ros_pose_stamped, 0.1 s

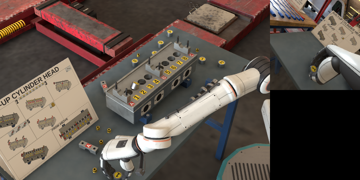R 806 343 33, 1 -1 -100, 96 -29 1, 29, tips 22 38 177, 34 88 178, 9 90 178, -14 57 94, -30 56 85. Base. Camera 691 1104 1178, 5 -73 -68, -100 -7 0
pose: {position: {x: 0.8064, y: 0.3434, z: 0.0328}, orientation: {x: 0.803, y: 0.597, z: 0.003, w: 0.006}}
gripper: {position: 0.0294}
thumb: {thumb_x: 0.0216, thumb_y: 0.0379, thumb_z: 0.1770}
index: {index_x: 0.0338, index_y: 0.0875, index_z: 0.1784}
middle: {middle_x: 0.0088, middle_y: 0.0897, middle_z: 0.1785}
ring: {ring_x: -0.0139, ring_y: 0.0574, ring_z: 0.0941}
little: {little_x: -0.0301, little_y: 0.0556, little_z: 0.0847}
base: {forward: 0.0000, left: 0.0000, turn_left: 0.000}

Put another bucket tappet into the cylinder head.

pose: {position: {x: 0.8063, y: 0.3434, z: 0.0325}, orientation: {x: 0.803, y: 0.597, z: 0.003, w: 0.006}}
gripper: {position: 0.0124}
thumb: {thumb_x: 0.0216, thumb_y: 0.0489, thumb_z: 0.1750}
index: {index_x: 0.0328, index_y: 0.0845, index_z: 0.1774}
middle: {middle_x: 0.0088, middle_y: 0.0847, middle_z: 0.1765}
ring: {ring_x: -0.0139, ring_y: 0.0574, ring_z: 0.0901}
little: {little_x: -0.0291, little_y: 0.0556, little_z: 0.0807}
